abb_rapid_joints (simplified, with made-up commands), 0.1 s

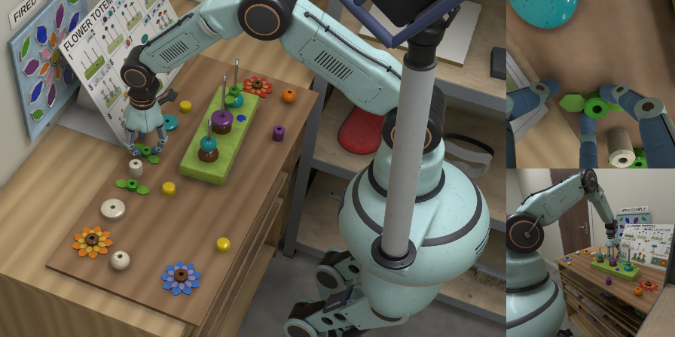R joints -13 47 82 -3 44 -119, 549 132 33, -1 0 -100, -69 72 0, 41, tips 0 -45 147, 20 8 150, -19 7 150. Torso joints 279. Base. Camera -184 1170 1378, 26 -62 -74, -88 -47 8
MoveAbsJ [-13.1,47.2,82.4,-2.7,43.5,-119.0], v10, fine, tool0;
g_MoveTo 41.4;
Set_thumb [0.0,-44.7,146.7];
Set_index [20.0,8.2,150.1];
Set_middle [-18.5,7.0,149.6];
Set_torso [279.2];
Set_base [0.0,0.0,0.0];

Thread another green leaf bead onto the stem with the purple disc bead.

MoveAbsJ [-12.9,45.5,83.4,-2.7,44.1,-119.2], v80, fine, tool0;
g_MoveTo 26.5;
Set_index [7.0,6.2,146.1];
Set_middle [-5.6,6.1,145.5];
